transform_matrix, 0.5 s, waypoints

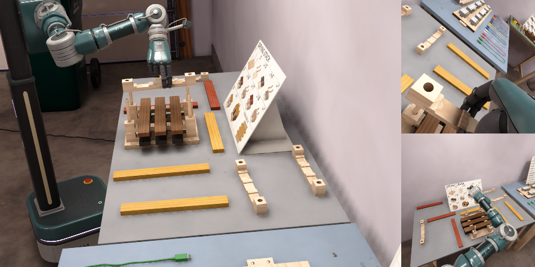R 299 -686 221, 0 0 -100, -37 -93 0, 22, tips 15 29 124, 24 66 125, 7 66 125, -10 43 56, -22 42 51. Base. Camera -264 -2096 796, 39 80 -46, 89 -45 -5
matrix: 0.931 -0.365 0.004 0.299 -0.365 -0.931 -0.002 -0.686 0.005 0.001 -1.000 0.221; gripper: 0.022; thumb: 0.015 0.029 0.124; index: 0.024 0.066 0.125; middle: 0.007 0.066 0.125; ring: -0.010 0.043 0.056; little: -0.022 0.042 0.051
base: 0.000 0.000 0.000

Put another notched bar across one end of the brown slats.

matrix: 0.926 -0.379 -0.001 0.286 -0.379 -0.925 -0.006 -0.695 0.002 0.006 -1.000 0.207; gripper: 0.007; thumb: 0.018 0.058 0.112; index: 0.022 0.050 0.120; middle: 0.006 0.051 0.119; little: -0.021 0.042 0.051
